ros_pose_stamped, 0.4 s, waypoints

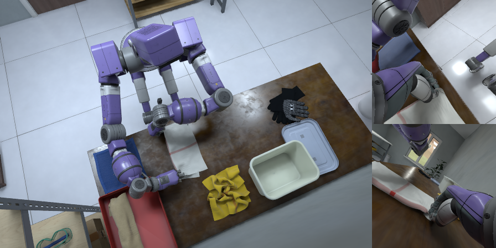R 636 -50 21, 0 43 -90, 0 90 43, 0, tips 16 44 121, 23 53 124, 6 55 124, -10 43 56. L 384 -50 21, 0 42 -91, -1 91 42, 0, tips 16 -42 122, 23 -55 125, 6 -54 124, -10 -43 56. Base. Camera 817 -68 1200, -33 11 -94, 33 95 0
right_pose: {position: {x: 0.6364, y: -0.0499, z: 0.0211}, orientation: {x: 0.001, y: 0.975, z: 0.221, w: 0.000}}
right_gripper: {position: 0.0000}
right_thumb: {thumb_x: 0.0161, thumb_y: 0.0439, thumb_z: 0.1214}
right_index: {index_x: 0.0232, index_y: 0.0535, index_z: 0.1237}
right_middle: {middle_x: 0.0056, middle_y: 0.0551, middle_z: 0.1237}
right_ring: {ring_x: -0.0101, ring_y: 0.0429, ring_z: 0.0558}
left_pose: {position: {x: 0.3838, y: -0.0504, z: 0.0211}, orientation: {x: -0.003, y: 0.976, z: 0.218, w: 0.001}}
left_gripper: {position: 0.0000}
left_thumb: {thumb_x: 0.0156, thumb_y: -0.0422, thumb_z: 0.1222}
left_index: {index_x: 0.0232, index_y: -0.0552, index_z: 0.1248}
left_middle: {middle_x: 0.0058, middle_y: -0.0542, middle_z: 0.1237}
left_ring: {ring_x: -0.0102, ring_y: -0.0430, ring_z: 0.0557}
base: {forward: 0.0000, left: 0.0000, turn_left: 0.000}

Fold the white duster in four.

right_pose: {position: {x: 0.6364, y: -0.0499, z: 0.0211}, orientation: {x: 0.001, y: 0.976, z: 0.220, w: 0.000}}
right_gripper: {position: 0.0084}
right_thumb: {thumb_x: 0.0151, thumb_y: 0.0338, thumb_z: 0.1239}
right_index: {index_x: 0.0237, index_y: 0.0612, index_z: 0.1252}
right_middle: {middle_x: 0.0066, middle_y: 0.0611, middle_z: 0.1252}
right_ring: {ring_x: -0.0101, ring_y: 0.0408, ring_z: 0.0620}
left_pose: {position: {x: 0.3838, y: -0.0504, z: 0.0211}, orientation: {x: -0.003, y: 0.976, z: 0.217, w: 0.001}}
left_gripper: {position: 0.0077}
left_thumb: {thumb_x: 0.0151, thumb_y: -0.0342, thumb_z: 0.1237}
left_index: {index_x: 0.0232, index_y: -0.0607, index_z: 0.1248}
left_middle: {middle_x: 0.0058, middle_y: -0.0608, middle_z: 0.1248}
left_ring: {ring_x: -0.0102, ring_y: -0.0403, ring_z: 0.0619}
base: {forward: -0.0002, left: 0.0000, turn_left: 0.000}
